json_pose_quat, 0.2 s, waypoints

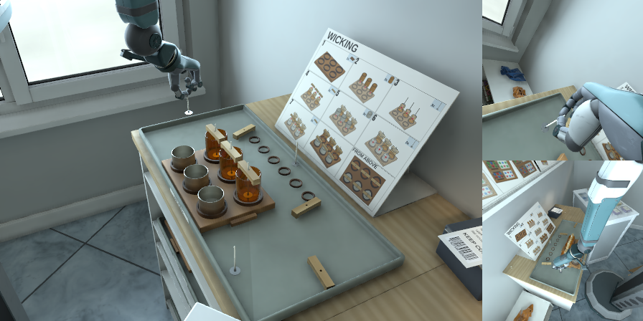R 422 382 132, 7 7 -100, 71 70 9, 0, tips 17 37 106, 19 51 107, 6 44 67. Camera 426 -598 627, 11 81 -58, 99 -13 0
{"arm": {"position": [0.422, 0.382, 0.132], "rotation": [0.018, 0.383, 0.923, 0.044], "gripper": 0.000, "thumb": [0.017, 0.037, 0.106], "index": [0.019, 0.051, 0.107], "middle": [0.006, 0.044, 0.067]}}

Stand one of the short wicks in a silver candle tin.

{"arm": {"position": [0.414, 0.327, 0.135], "rotation": [0.016, 0.416, 0.909, 0.039], "thumb": [0.018, 0.040, 0.105], "index": [0.019, 0.049, 0.106]}}
